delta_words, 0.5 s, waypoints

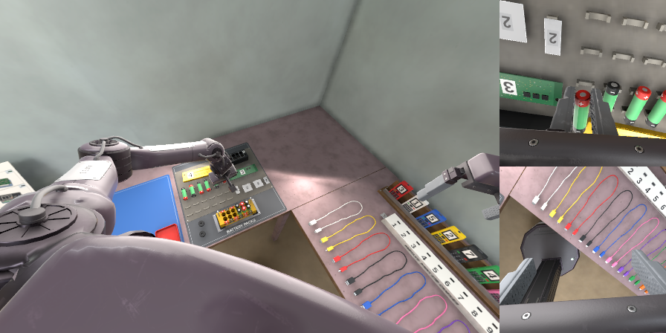R 429 353 155, 0 100 0, 94 0 -34, 110. L -123 749 446, -7 97 24, -89 5 -45, 17. Base. Head 20 54. Camera 1608, 0 82 58, 100 0 0

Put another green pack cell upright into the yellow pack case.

R left 1 up 1 near 1 tipaway 0 L right 7 up 34 near 38 ccw 25 tipright 28 close 7 B500500500
